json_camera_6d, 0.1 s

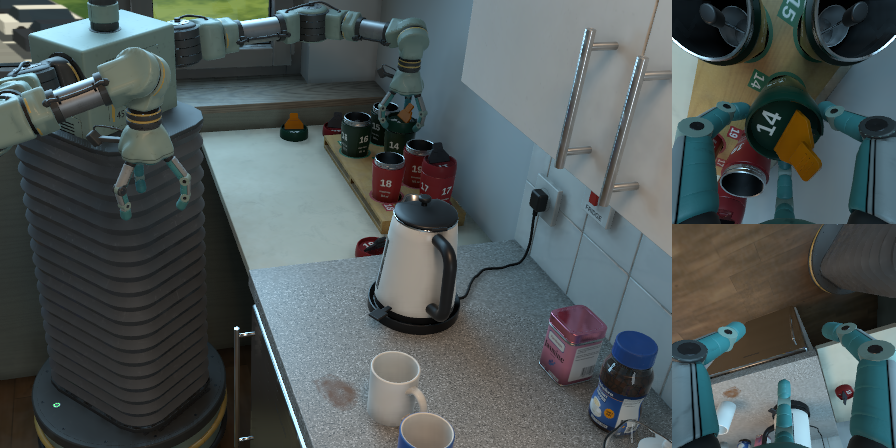R -336 -43 1410, -6 86 51, 54 -40 74, 96, tips 0 -57 147, 48 28 147, -48 28 147. L 181 -276 2117, -6 86 51, 23 -48 85, 78, tips 0 49 146, 42 -26 146, -37 -20 146. Base. Camera 1827, 6 -86 -51
{"right": {"position": [-0.336, -0.043, 1.410], "rotation": [-0.840, -0.323, 0.437, 0.539, -0.402, 0.740], "gripper": 0.096, "thumb": [0.000, -0.057, 0.147], "index": [0.048, 0.028, 0.147], "middle": [-0.048, 0.028, 0.147]}, "left": {"position": [0.181, -0.276, 2.117], "rotation": [-0.971, -0.168, 0.171, 0.232, -0.482, 0.845], "gripper": 0.078, "thumb": [0.000, 0.049, 0.146], "index": [0.042, -0.026, 0.146], "middle": [-0.037, -0.020, 0.146]}, "base": [0.000, 0.000, 0.000]}

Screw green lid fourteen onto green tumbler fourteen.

{"right": {"position": [-0.335, -0.043, 1.410], "rotation": [-0.840, -0.323, 0.437, 0.539, -0.399, 0.741], "gripper": 0.097, "thumb": [0.000, -0.056, 0.147], "index": [0.049, 0.028, 0.147], "middle": [-0.049, 0.028, 0.147]}, "left": {"position": [0.178, -0.264, 2.121], "rotation": [-0.682, -0.407, 0.608, 0.729, -0.307, 0.612], "gripper": 0.063, "thumb": [0.000, 0.019, 0.139], "index": [0.005, -0.003, 0.133], "middle": [-0.001, -0.001, 0.131]}, "base": [0.000, 0.000, 0.000]}
